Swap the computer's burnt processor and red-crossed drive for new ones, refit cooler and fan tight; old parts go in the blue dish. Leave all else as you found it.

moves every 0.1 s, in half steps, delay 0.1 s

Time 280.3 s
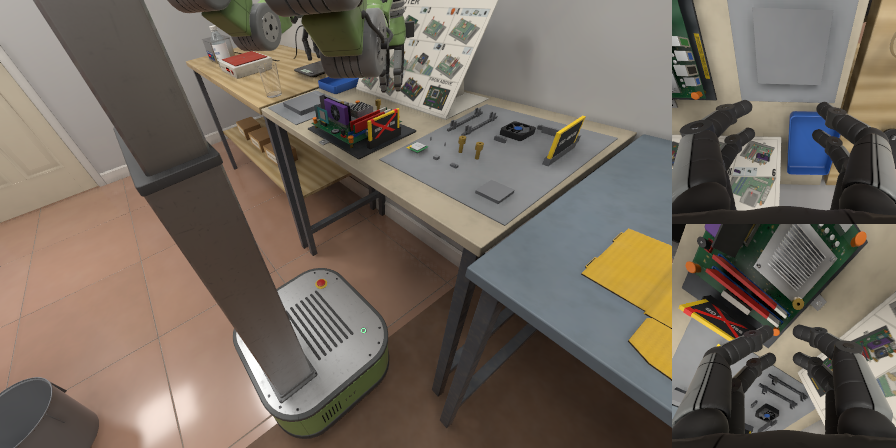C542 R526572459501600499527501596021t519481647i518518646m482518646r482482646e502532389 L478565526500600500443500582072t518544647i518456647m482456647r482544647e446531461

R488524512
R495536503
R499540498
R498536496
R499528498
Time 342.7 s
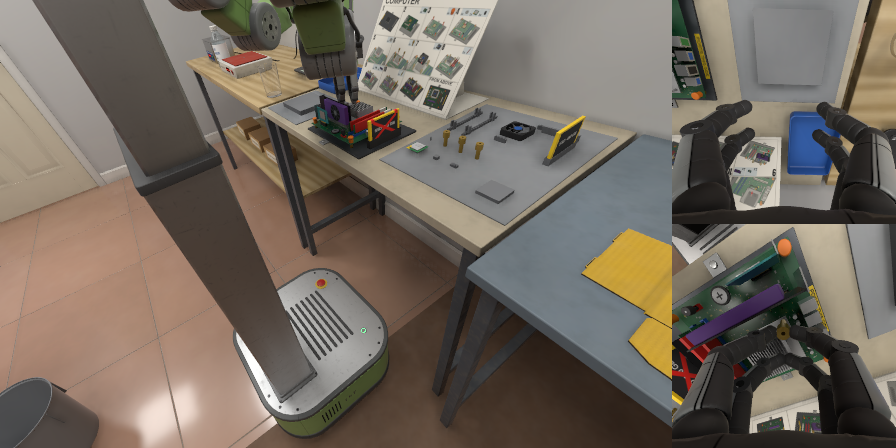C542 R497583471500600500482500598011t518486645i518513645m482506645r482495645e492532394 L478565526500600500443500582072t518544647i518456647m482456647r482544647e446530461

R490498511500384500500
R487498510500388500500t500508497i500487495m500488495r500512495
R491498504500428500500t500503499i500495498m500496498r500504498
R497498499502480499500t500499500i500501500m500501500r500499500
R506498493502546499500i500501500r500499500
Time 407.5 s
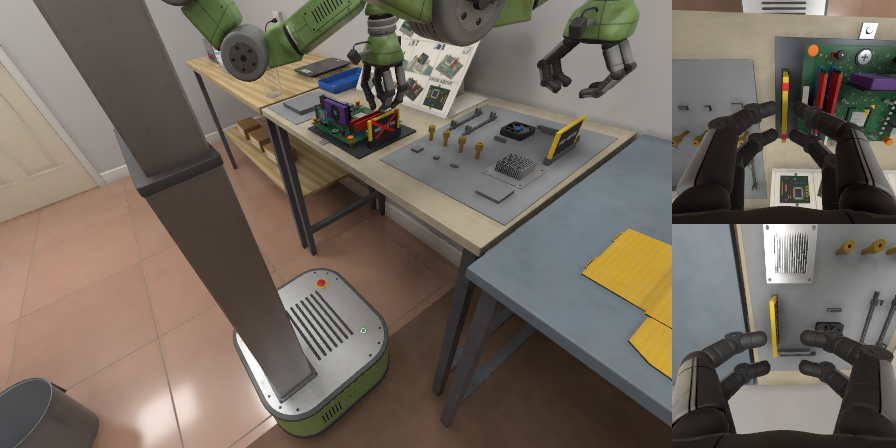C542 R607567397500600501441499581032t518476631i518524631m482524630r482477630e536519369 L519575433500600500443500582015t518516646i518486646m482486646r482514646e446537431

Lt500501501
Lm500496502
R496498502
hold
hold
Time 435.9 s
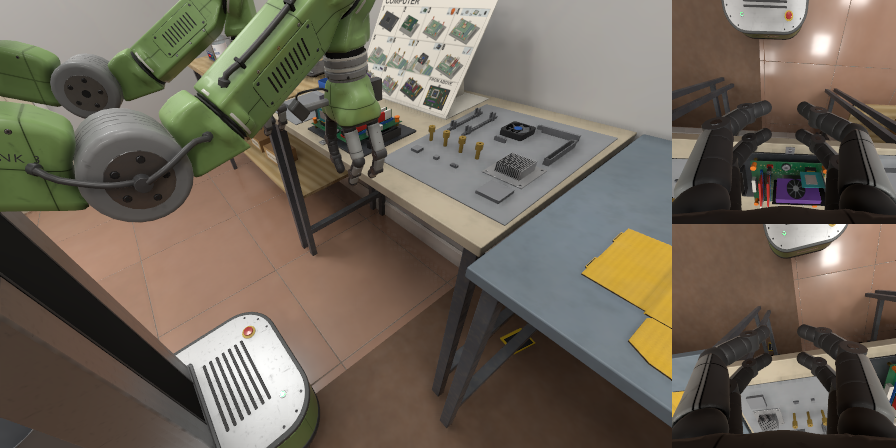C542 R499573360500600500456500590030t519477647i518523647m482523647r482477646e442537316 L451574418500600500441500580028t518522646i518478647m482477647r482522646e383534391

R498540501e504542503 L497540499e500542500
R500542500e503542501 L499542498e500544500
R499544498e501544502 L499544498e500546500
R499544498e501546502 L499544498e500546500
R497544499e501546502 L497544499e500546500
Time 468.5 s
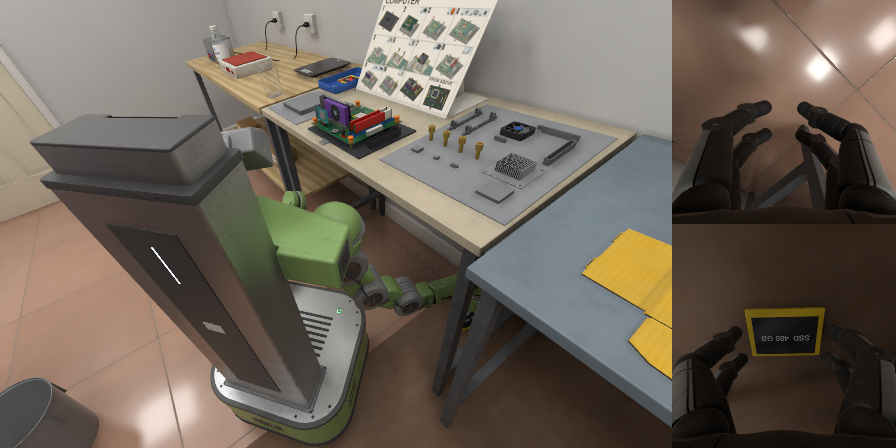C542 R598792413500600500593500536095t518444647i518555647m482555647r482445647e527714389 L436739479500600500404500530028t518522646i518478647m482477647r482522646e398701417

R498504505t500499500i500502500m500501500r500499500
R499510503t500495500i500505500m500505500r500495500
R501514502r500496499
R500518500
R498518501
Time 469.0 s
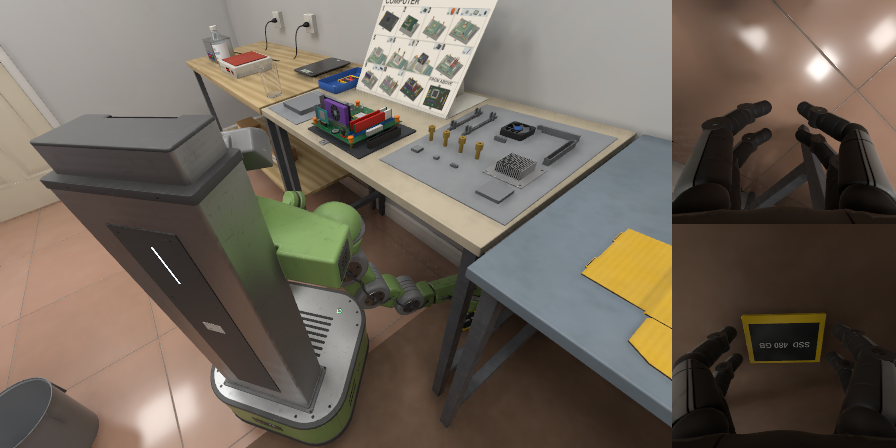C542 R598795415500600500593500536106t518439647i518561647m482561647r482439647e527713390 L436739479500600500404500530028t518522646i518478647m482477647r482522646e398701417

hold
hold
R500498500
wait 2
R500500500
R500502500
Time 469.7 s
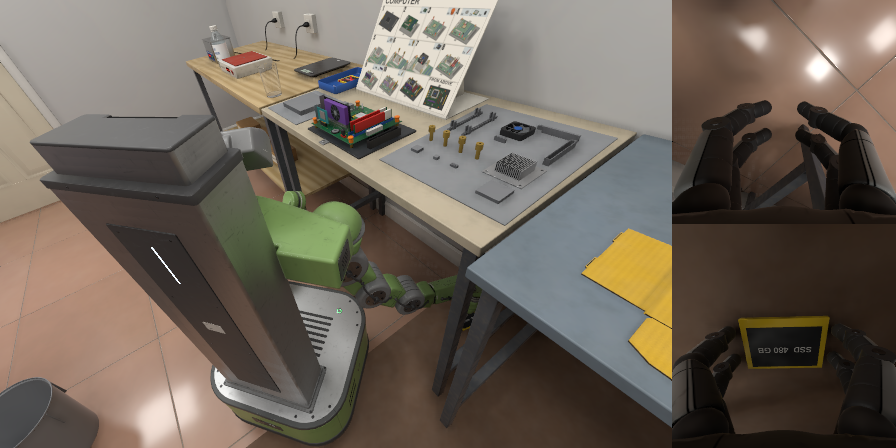C542 R598797415500600500593500536107t518438647i518561647m482562647r482438646e528713390 L436739479500600500404500530028t518522646i518478647m482477647r482522646e398701417

R499502498
R499502498
hold
R500502500t500503500i500497500m500498500r500504500
R500504500t500506500i500495500m500492500r500506501
Rt500505500m500495500
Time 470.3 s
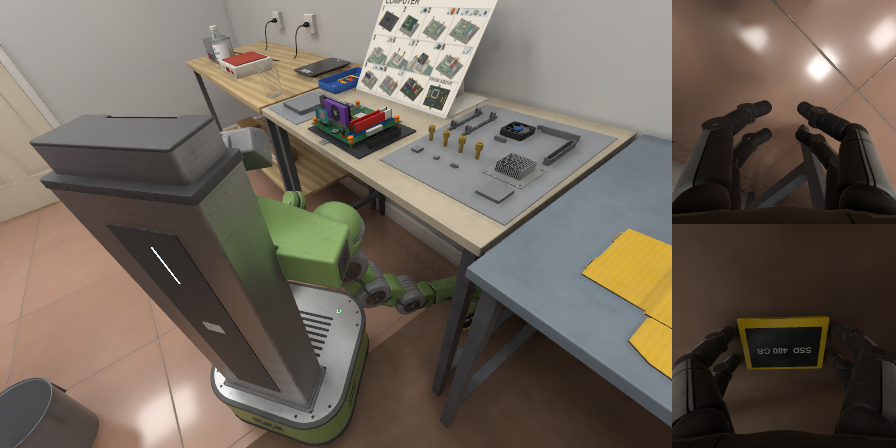C542 R598798415500600500593499536106t518439647i518560647m482561647r482438646e528713390 L436739479500600500404500530028t518522646i518478647m482477647r482522646e398701417

R497504499i500495500m500495500r500506500
Rt500503500i500494500m500494500
Rr500506500
Rt500503500i500495501r500507501
Rt500500501i500496501r500505501
Rt500504501i500490501m500491501r500510502
hold
Rt500505500r500511501
hold
Rm500492501
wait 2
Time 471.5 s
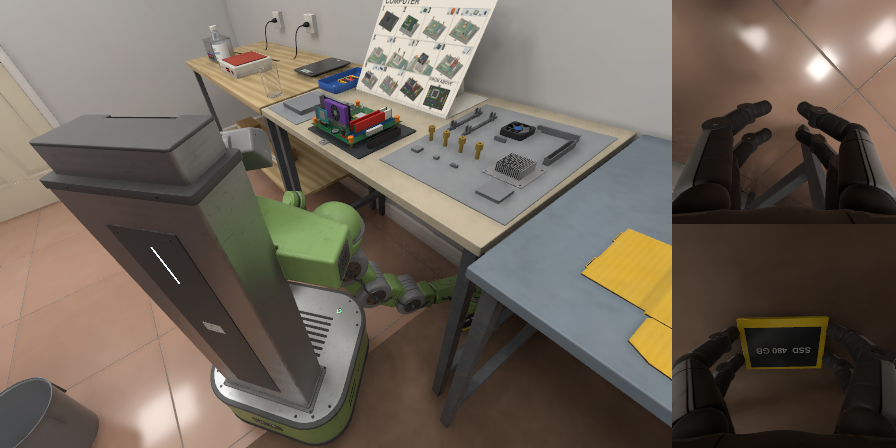C542 R598798415500600500593500536096t518443647i518555646m482555646r482443646e528713390 L436739479500600500404500530028t518522646i518478647m482477647r482522646e398701417

R497498499
R497490499
R497482499
R499474498500492500500
R496466497500468500500
R492458497500442500500
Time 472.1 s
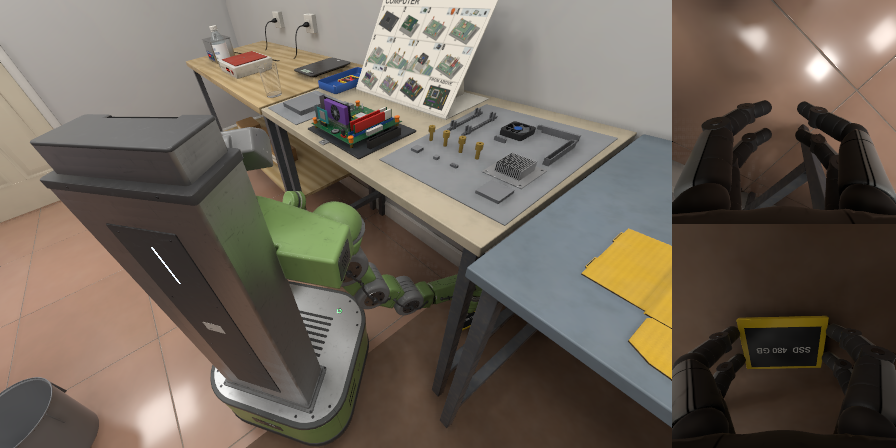C542 R598795414500600500593500538096t518443647i518555646m482555647r482443646e527714390 L436739479500600500404500530028t518522646i518478647m482477647r482522646e398701417

R491452495500428500500
R490450494500424500500
R490448494500422500500
R490448494498420501500
R491448495498420501500
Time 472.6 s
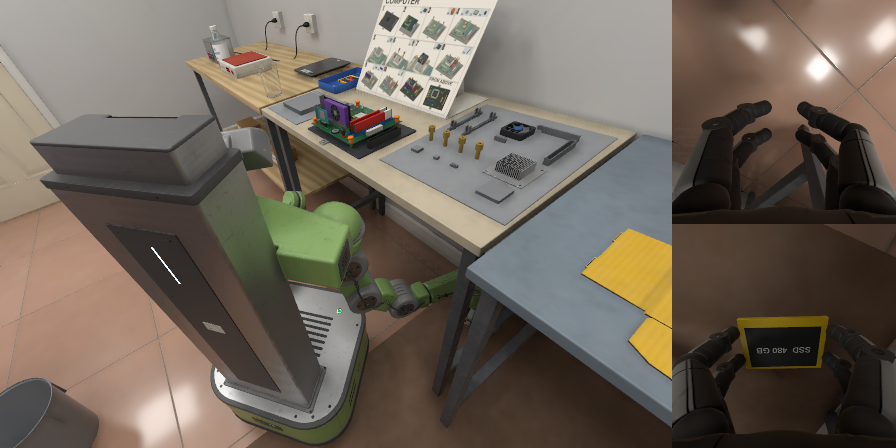C542 R595783413501600501553499585096t518443647i518555646m482555647r482443646e522714388 L436739479500600500404500530028t518522646i518478647m482477647r482522646e398701417

R491450495499420503500
R493452494501420502500
R493454494501422502500
R495454494500422500500
R495456494498420501500
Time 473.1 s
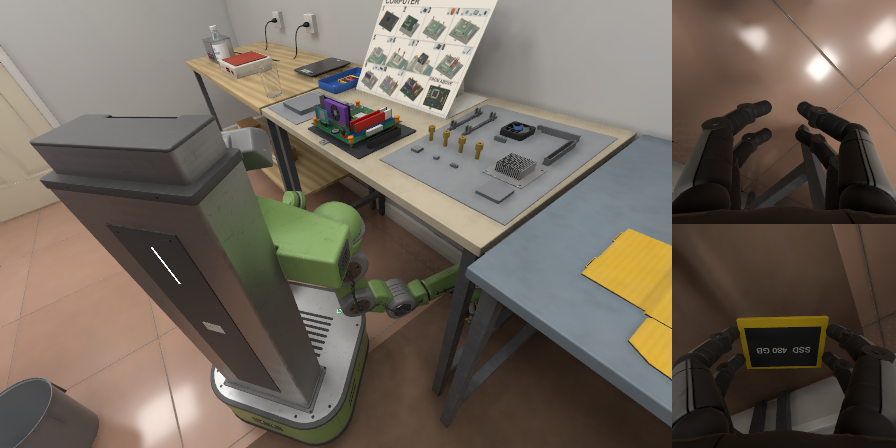C542 R593770411500600501482499598096t518443647i518555646m482555647r482443646e520712387 L436739479500600500404500530028t518522646i518478647m482477647r482522646e398701417

R495456494498420501500
R496456495500420500500
R495456494500422500500
R496456491500422500500
R497454493500420500500
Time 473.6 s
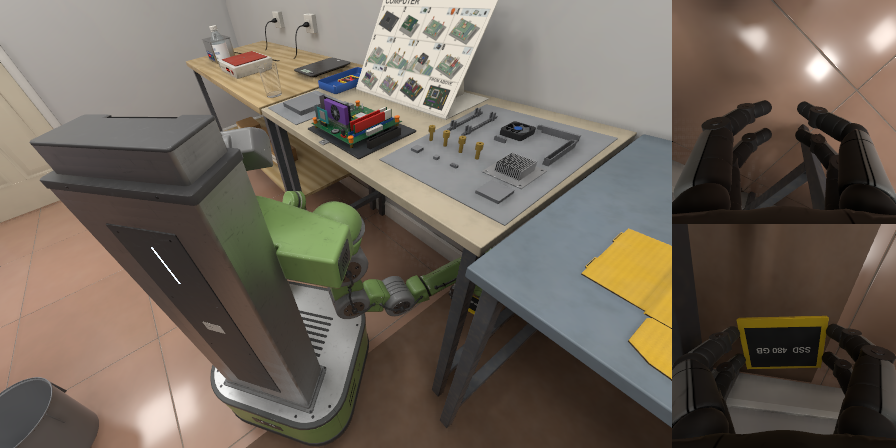C542 R592759410500600500421500562096t518443647i518555646m482555647r482443646e519708386 L436739479500600500404500530028t518522646i518478647m482477647r482522646e398701417

R498456490498420501500
R502460481498428501500
R509466472501434502500
R519478460501438502500
R527490450500440500500
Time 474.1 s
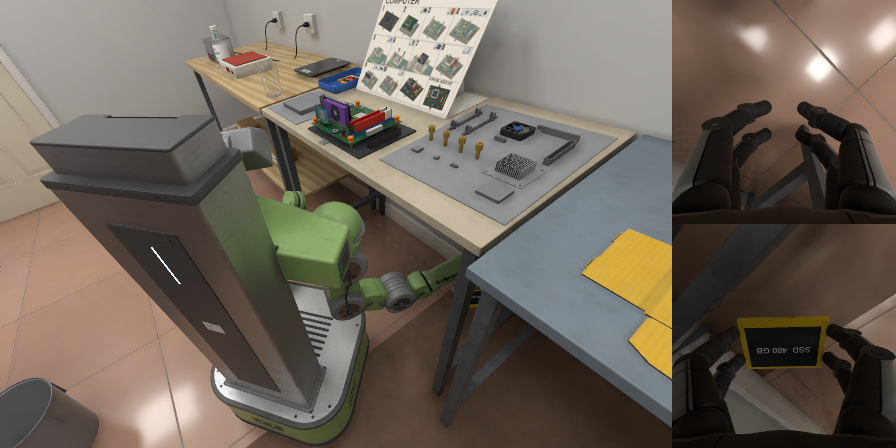C542 R592748406500600500400500498096t518443647i518555646m482555647r482443646e520701385 L436739479500600500404500530028t518522646i518478647m482477647r482522646e398701417

R532500445500438500500
R535506444500440500500e521480483
R532508445499454498500e521484483
R528508451499470498500e517492485
R522510463e516500488
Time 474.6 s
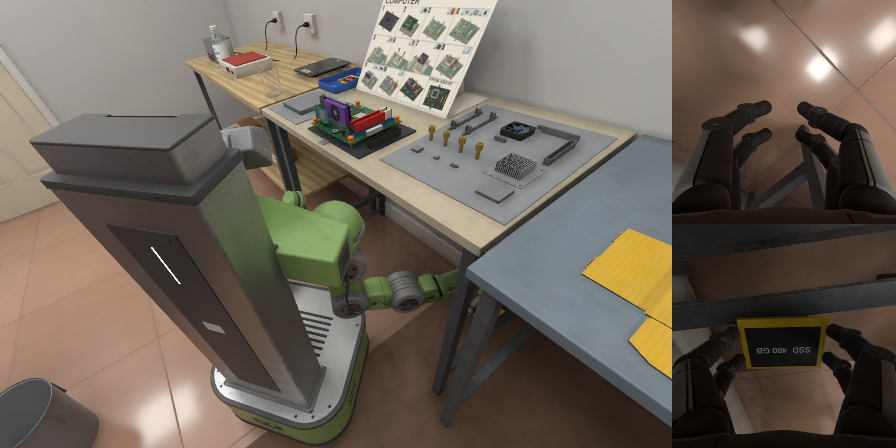C542 R600749392499600500414499448096t518443647i518555646m482555647r482443646e526696381 L436739479500600500404500530028t518522646i518478647m482477647r482522646e397701417

R519510474e514500491
R510504484501500497500e506500495
hold
hold
R500498500
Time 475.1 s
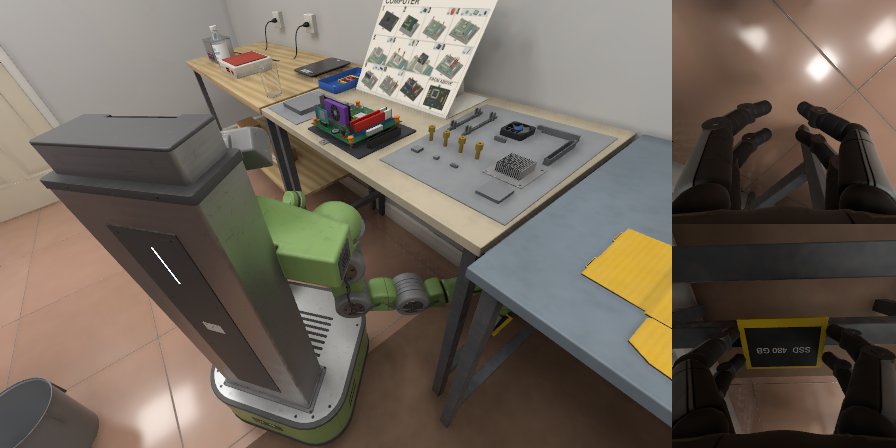C542 R604751386499600500418500443096t518443647i518555646m482555647r482443646e528695379 L436739479500600500404500530028t518522646i518478647m482477647r482522646e397701417

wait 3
R500500500
R499504498
R499504498
R502504499500498500500
R502504499
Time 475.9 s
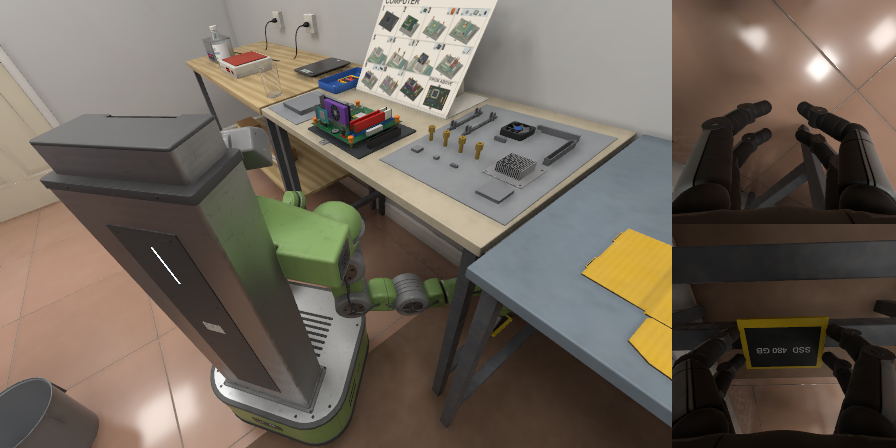C542 R604752385500600500418500443096t518443647i518555646m482555647r482443646e528696379 L436739479500600500404500530028t518522646i518478647m482477647r482522646e398701417

R500504500
R499504498
R500498500
hold
hold
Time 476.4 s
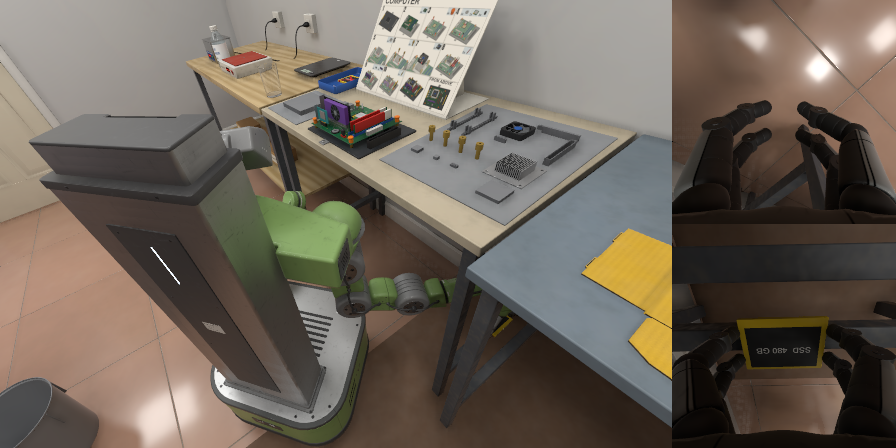C542 R605753385499600500418499443096t518443647i518555646m482555647r482443646e529696379 L436739479500600500404500530028t518522646i518478647m482477647r482522646e398701417

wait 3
R497498499i500493501m500493501r500508501
Rt500502500i500497500m500497500r500503500
Rt500499500i500501500m500501500r500499500
R500500500t500499500i500501500m500501500r500499500
Rt500498500i500502500m500502500r500498500
Rt500498500i500502500m500502500r500498500
Rt500496500i500505500m500505500r500496500
R500496500t500496500i500507500m500505500
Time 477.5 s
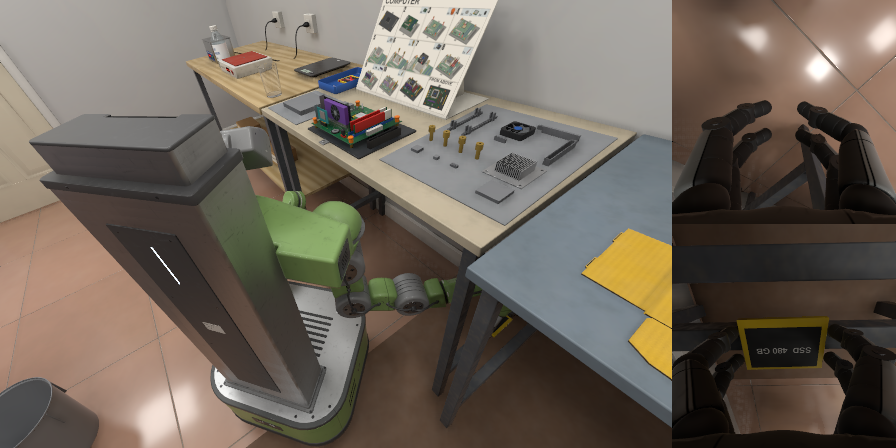C542 R605753385500600500418500443100t518441647i518557646m482557646r482441646e528696379 L436739479500600500404500530028t518522646i518478647m482477647r482522646e398701417

R500488500i500506500
R500478500t500499500i500502500
R498470501t500501500i500499500
R496470502
R495470504
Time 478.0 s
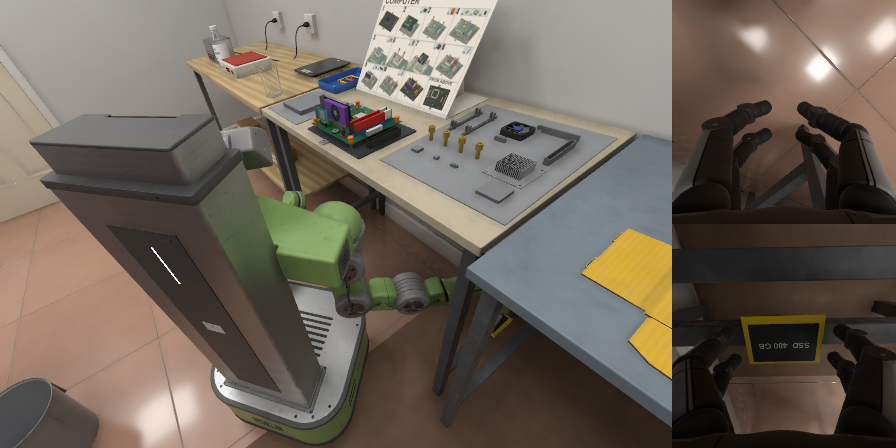C542 R605749385500600500418500443110t518437647i518563646m482562647r482438646e529694379 L436739479500600500404500530028t518522646i518478647m482477647r482522646e398701417

R497472504
R498482501
R498492501
hold
hold
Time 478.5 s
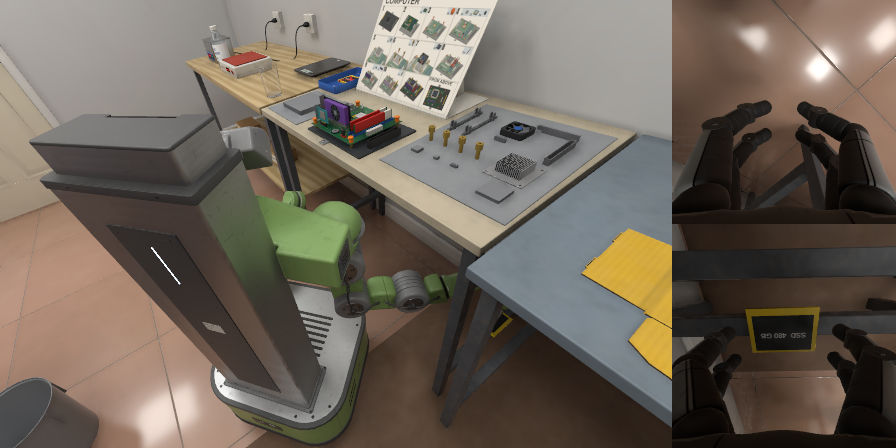C542 R604744386500600500418500443108t518438647i518562646m482562647r482438646e528692379 L436739479500600500404500530028t518522646i518478647m482477647r482522646e398701417

hold
R491496513493490494500t500501501i500497501m500497501r500504501
R481494526486478489500t500505500i500492501m500493501r500509501
R476492533481472489500i500495500m500495500r500505500
R478494533481472491500i500497500r500504500
R478494533481472493500t500502500i500497500m500497500r500502500
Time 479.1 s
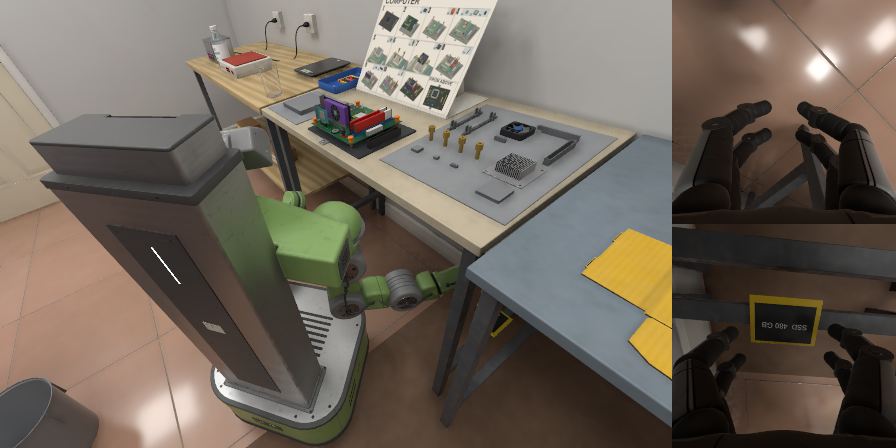C542 R601743390506599492426499433098t518442647i518557647m482557647r482444647e523694382 L436739479500600500404500530028t518522646i518478647m482477647r482522646e398701417

R478494533481472493500t500502500i500496500m500496500r500504500
R478496533480472494500t500503500m500496500r500504500
R477498531478474495500t500504500i500496500m500496500r500505500
R481502526475474494500t500504500i500496500m500496500r500504500
R485504520472472493500t500503500i500496500m500496500r500505500
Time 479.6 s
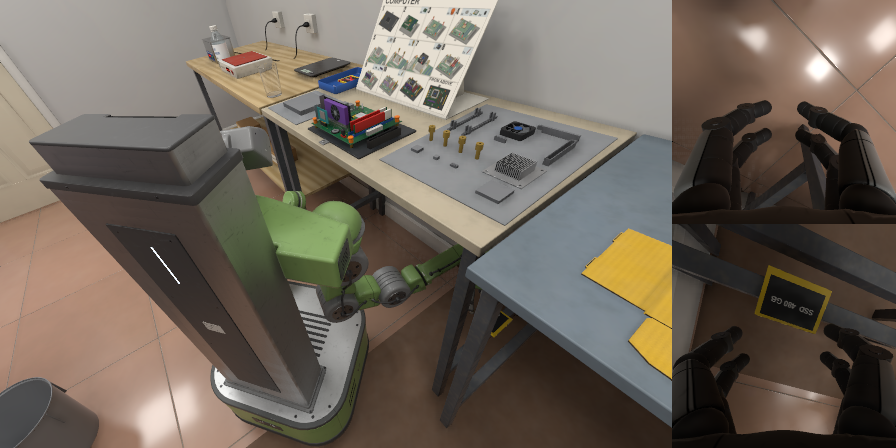C542 R596742399516596476445489417090t518446647i518552647m482552647r482449647e515695386 L436739479500600500404500530028t518522646i518478647m482477647r482522646e398701417

R488506517470470492500t500503500i500496500m500496500r500504500
R489506514466470494500t500505500i500496500m500496500r500505500
R491508513464472495500t500504500i500496500m500496500r500504500
R491508513463474496500t500505500i500496500m500495500r500505500
R490510511463474496500t500503500i500496500m500495500r500504500
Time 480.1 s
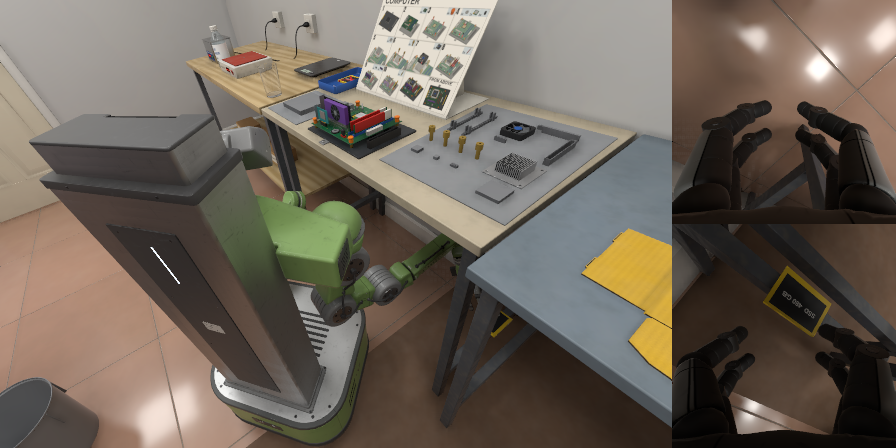C542 R593744402530585456467466412078t518453647i518546647m482546647r482456647e509697390 L436739479500600500404500530028t518522646i518478647m482477647r482522646e398701417

R490510511462476498500t500505500i500495500m500495500r500505500
R492512511461478501500t500503500i500495500m500495500r500504500
R492512511461478501500t500505500i500495500m500495500r500505500
R492512511459478502500t500505500i500495500m500495500r500505500
R494512510459480502500t500505500i500495500m500495500r500505500
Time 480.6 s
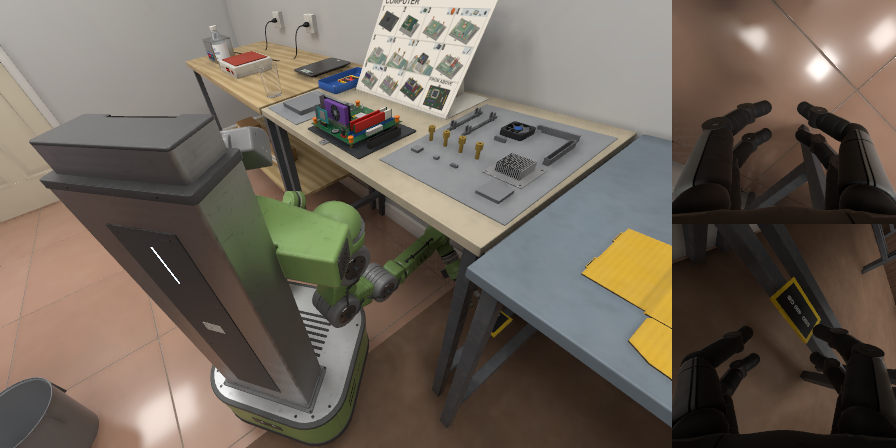C542 R591746405543565437485436424065t518459647i518540647m482539647r482462647e506699394 L436739479500600500404500530028t518522646i518478647m482477647r482522646e398701417

R494514510458482504500t500505500i500495500m500495500r500505500
R494516507458484504500t500505500i500495500m500495500r500505500
R496516502460488504500t500505500i500495500m500495500r500505500
R501518497464490504500t500505500i500494500m500495500r500505500
R504518494470492501500t500505500i500494500m500494500r500504500
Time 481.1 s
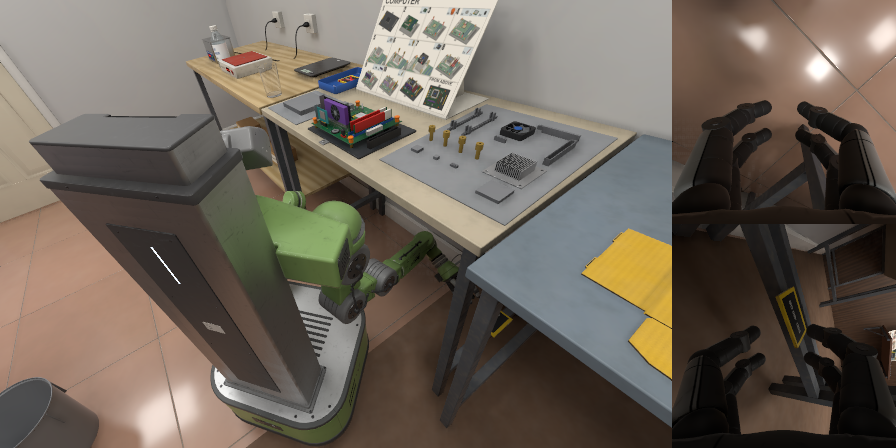C542 R590750407552539424497412453050t518467647i518533647m482532647r482469647e508701401 L436739479500600500404500530028t518522646i518478647m482477647r482522646e397701417

R507516488473494499500t500505500i500494500m500494500r500505500
R508512485473496499500t500505500i500495500m500495500r500504500
R510510484473496499500t500505500i500494500m500494500r500505500
R510510484473496499500t500505500r500505500
R510510484473498499500t500503499i500495499m500495499r500504499
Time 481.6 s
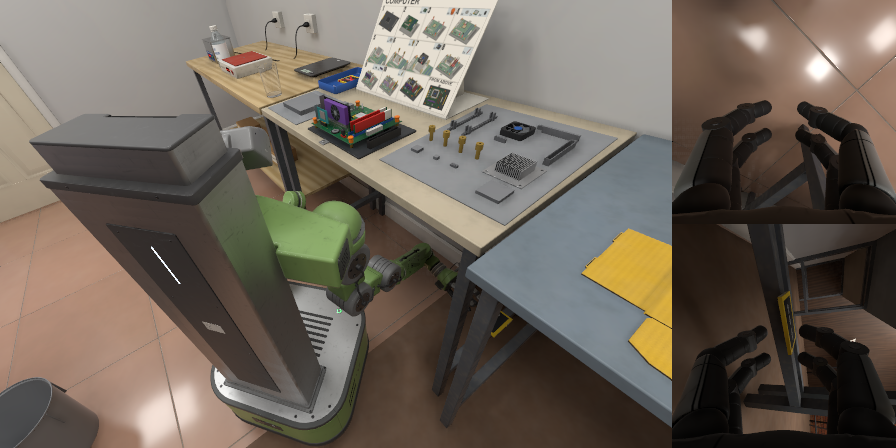C542 R592753404555518419500402478033t518475647i518524647m482524647r482476647e512703406 L436739479500600500404500530028t518522646i518478647m482477647r482522646e397701417

R510510484473498499500t500505499i500492498m500492498r500508498
R510510484476498500500t500504500i500497500m500497500r500503500
R506506489485500501500t500502499i500496499m500496499r500503499
Rt500500501i500501501m500501501r500499501
Rt500501500i500498500m500498500r500502500
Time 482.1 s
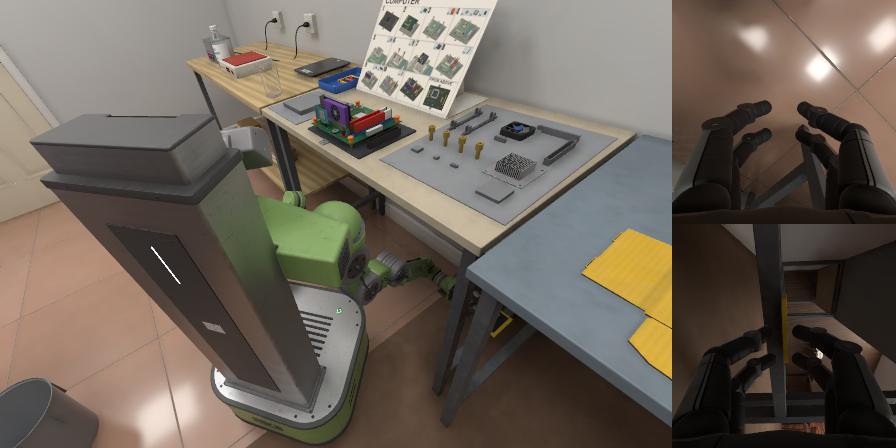C542 R595756400556500417500400500020t518481646i518517646m482517646r482483646e519704411 L436739479500600500404500530028t518522646i518478647m482477647r482522646e397701417

Rt500504499i500495498m500495498r500505498e476532478
Rt500501500i500501500m500501500r500499500
Rm500503501
R501498497t500499501i500503502r500498502
R510496484t500502499i500496499m500496499r500503499e495510485
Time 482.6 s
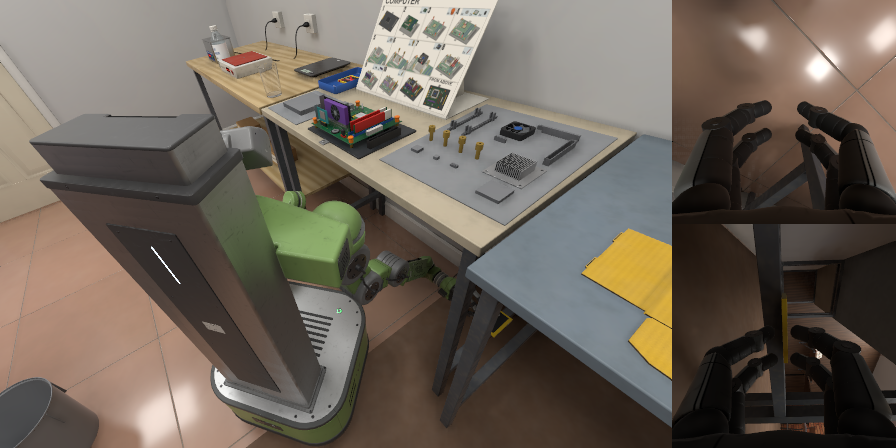C542 R595756400556500417500400500018t518483646i518516646m482516646r482483646e519704411 L436739479500600500404500530028t518522646i518478647m482477647r482522646e397701417

R519496471t500501500i500500501m500500501r500500501e493518472
R521496470i500501500m500501500e494518474
R518496476t500499501e497512479
R514498478m500501500
R513498481
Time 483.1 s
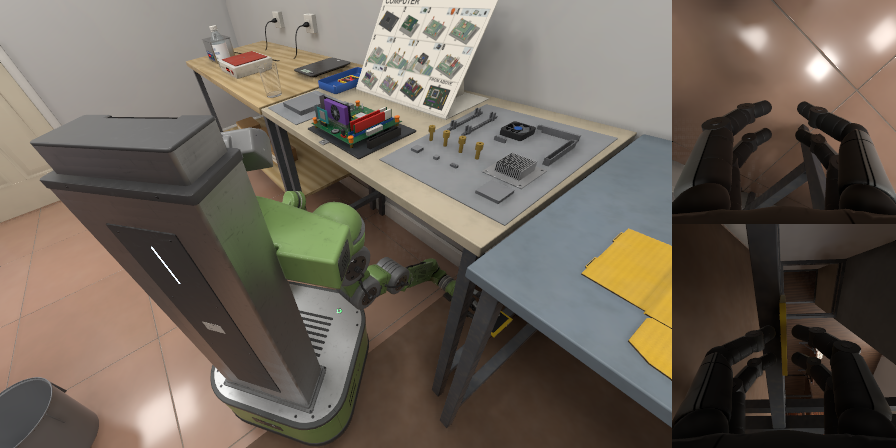C542 R599755394556500417500400500018t518483646i518517647m482517646r482483647e518708405 L436739479500600500404500530028t518522646i518478647m482477647r482522646e398702417

R507498488
hold
hold
Rt500503500i500498500m500497500r500504499
Rt500505500i500495500m500495500r500506499
Rt500505500m500495500r500506500
